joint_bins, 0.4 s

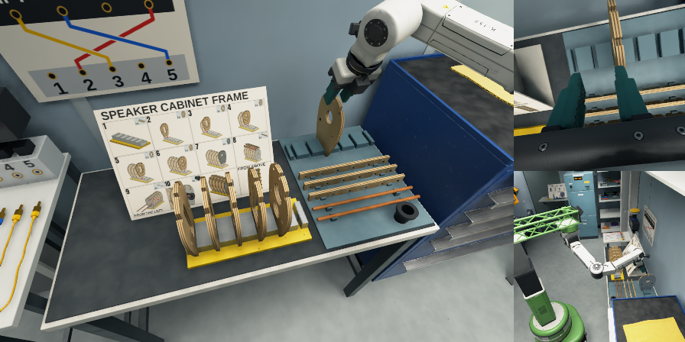R joints 92 76 -81 90 -114 77 27, 762 -402 248, 36 -19 -91, -50 -86 -1, 36. Torso joints 445. Base. Head -44 50. Camera 497 141 626, 46 -45 -77, -69 -72 0

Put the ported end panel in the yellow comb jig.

126 129 131 106 132 121 110 97 128 128 128 128 128 128
